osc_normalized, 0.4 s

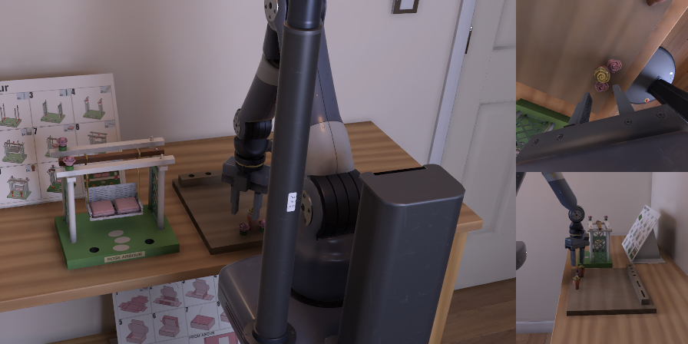R 423 17 82, 0 1 -100, -70 -71 0, 41. Base. Camera -956 584 1021, 80 -34 -49, -35 -93 8

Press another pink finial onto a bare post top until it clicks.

[-0.002, 0.004, -0.017, 0.000, 0.000, 0.000, 0.25, 0.000, 0.000, 0.000]
